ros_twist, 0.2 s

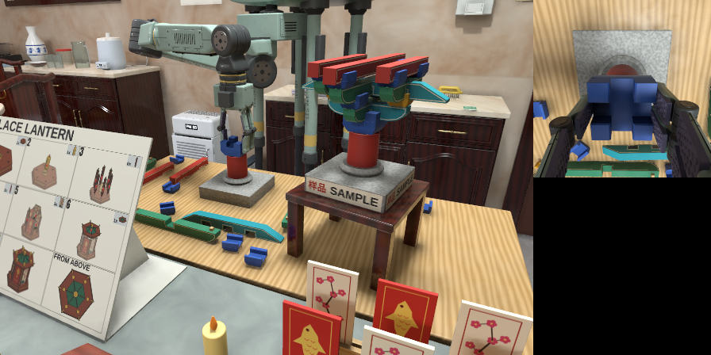R 524 250 140, 0 0 -100, -36 93 0, 57. Base. Camera 1069 962 421, -62 -68 -39, -73 68 -2

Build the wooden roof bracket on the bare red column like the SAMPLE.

twist: {linear: {x: 0.000, y: 0.000, z: 0.000}, angular: {x: 0.00, y: 0.00, z: 0.00}}
gripper: {position: 0.068}
cmd_vel: {linear: {x: 0.000, y: 0.000}, angular: {z: 0.00}}
